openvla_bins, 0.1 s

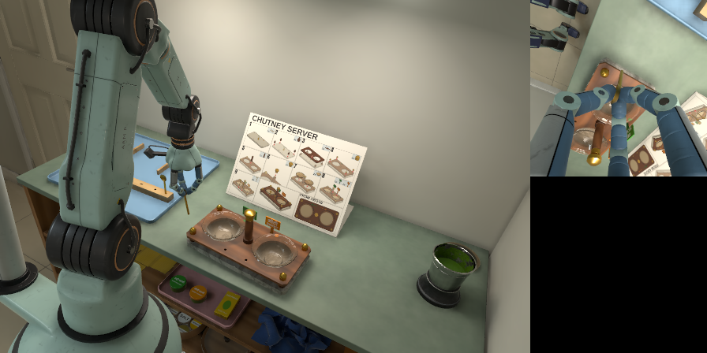R -226 38 1073, -8 82 57, 49 -46 74, 2, tips 0 -11 146, 6 4 145, -7 4 146. Base. Camera 831, 7 -82 -56

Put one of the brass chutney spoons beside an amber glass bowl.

141 135 118 128 128 128 0 128 128 128 128 128 128 128 128 128 128 128 128
